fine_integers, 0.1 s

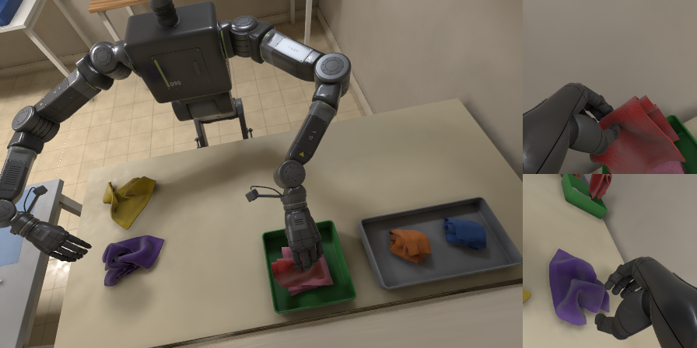R 521 -419 127, 14 21 -97, 53 81 26, 39, tips 15 20 124, 21 74 125, 4 74 125, -12 75 121, -28 77 109. L 695 256 215, 47 2 -88, -88 -2 -47, 5, tips 18 -42 122, 21 -63 126, 4 -61 126, -12 -55 122, -28 -56 109. Base. Camera 824 210 910, -50 -2 -87, 14 99 -10
52114,-41879,12737,8716,29128,3818,3895,1516,1992,12405,2121,7388,12535,406,7385,12474,-1237,7490,12148,-2754,7703,10940,69524,25647,21458,-19670,19186,-4752,518,1834,-4215,12174,2102,-6335,12645,370,-6129,12639,-1248,-5486,12188,-2752,-5579,10891,0,0,0

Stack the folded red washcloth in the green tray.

52103,-41883,12732,8714,29127,3824,3905,1532,1980,12405,2118,7445,12532,402,7452,12481,-1243,7536,12144,-2748,7687,10940,71256,28141,20633,-19658,19140,-4780,0,1945,-6522,11060,1997,-4228,11822,461,-5007,12137,-1216,-5370,12150,-2748,-5646,10892,0,-2,-1
